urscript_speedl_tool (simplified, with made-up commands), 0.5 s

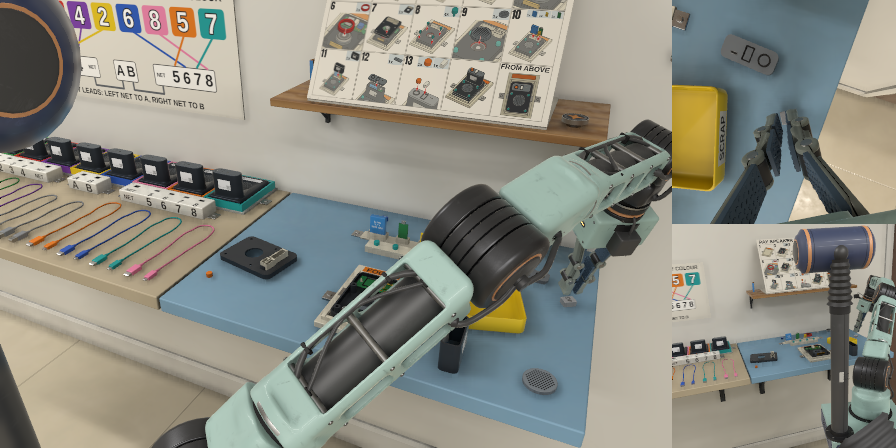R 394 526 758, -6 95 32, 99 2 15, 8. Base. Camera 578, 0 48 88, 100 1 0

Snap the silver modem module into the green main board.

speedl(in_tool([-0.002, 0.009, 0.005, -0.02, 0.01, 0.02]), a=5)
rq_move(238)
set_base([0.000, 0.000, 0.000])
